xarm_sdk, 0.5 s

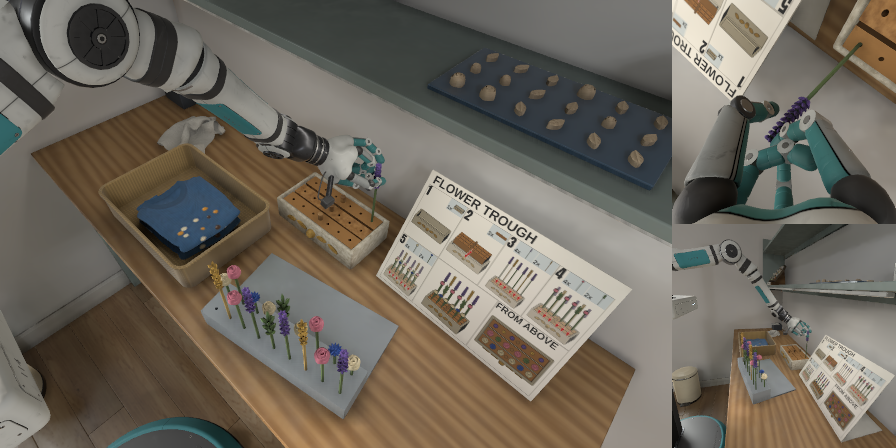R 840 10 238, 73 -44 -53, 53 85 2, 40, tips 0 -23 147, -10 3 116, 18 25 146, -18 24 147, 20 7 91. Base. Camera 294 -403 847, 47 46 -76, 72 -70 2
arm.set_servo_cartesian([840.5, 10.2, 238.5, 177.7, 57.9, 146.2])
arm.set_gripper_position(215)
arm.move_thumb(0.0, -23.1, 147.3)
arm.move_index(-10.0, 3.2, 116.4)
arm.move_middle(17.9, 24.9, 146.5)
arm.move_ring(-17.9, 24.3, 146.6)
arm.move_little(20.5, 6.8, 90.6)
base.move(0.0, 0.0, 0.0)

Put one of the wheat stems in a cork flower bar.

arm.set_servo_cartesian([788.3, 36.5, 241.1, 177.8, 58.0, 145.3])
arm.move_thumb(0.0, -22.5, 146.3)
arm.move_index(-12.9, 4.2, 111.6)
arm.move_middle(17.9, 25.0, 146.4)
arm.move_ring(-18.3, 24.6, 146.7)
arm.move_little(20.0, 6.9, 93.6)
base.move(-0.2, -0.2, 0.0)
